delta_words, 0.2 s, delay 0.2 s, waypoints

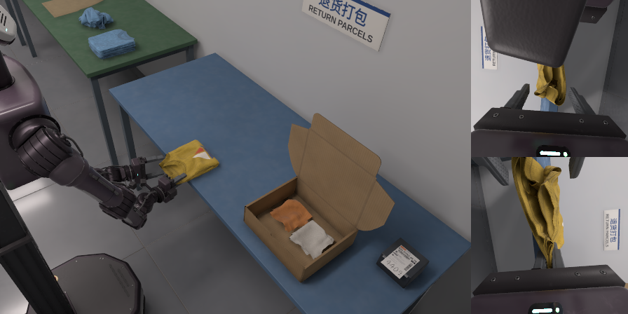R -178 1234 1128, 65 8 76, 7 -100 5, 8. L -282 1234 1195, 90 8 43, -7 100 -5, 80. Base. Camera 2042, 2 70 71, 100 -4 0

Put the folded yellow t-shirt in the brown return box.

R right 0 tipaway 0 close 3 L right 8 away 5 tipaway 0 open 8 B500500500
